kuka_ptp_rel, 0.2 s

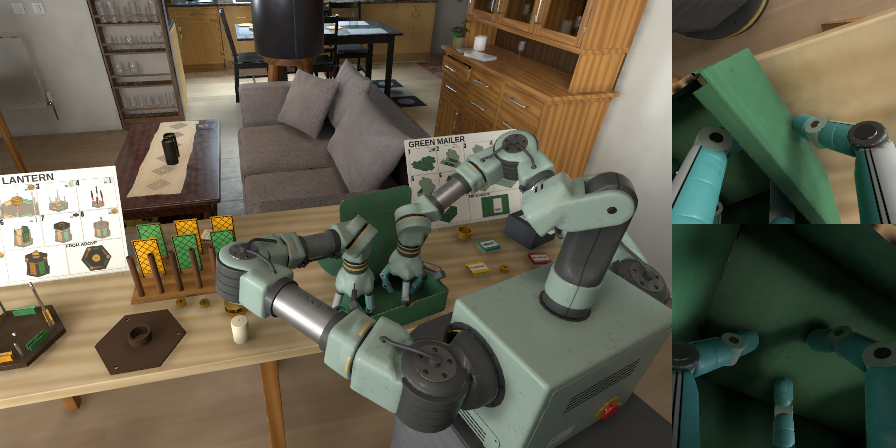R joints 111 12 -124 108 -96 66 158, 439 -35 816, 1 0 -100, 2 100 0, 48, tips 0 -32 145, 27 15 145, -29 16 145. L joints 95 32 -101 116 -119 96 143, 430 116 826, 0 -1 -100, 2 100 -1, 8, tips 0 16 144, 7 -7 143, -6 -7 143. Torso joints 262. Base. Camera -227 502 1605, 74 -37 -56, -44 -90 1

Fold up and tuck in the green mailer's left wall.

R: PTP_REL {A1 0.03, A2 0.00, A3 0.00, A4 0.11, A5 -0.06, A6 -0.02, A7 0.13}
R: GRIP(56.4)
L: PTP_REL {A1 0.02, A2 0.02, A3 0.00, A4 0.12, A5 -0.04, A6 0.00, A7 0.10}
L: GRIP(12.9)
L: SET_thumb({thumb_x 0.0, thumb_y 3.6, thumb_z 0.2})
L: SET_index({index_x 2.5, index_y -1.1, index_z 0.4})
L: SET_middle({middle_x -3.3, middle_y -1.2, middle_z 0.5})
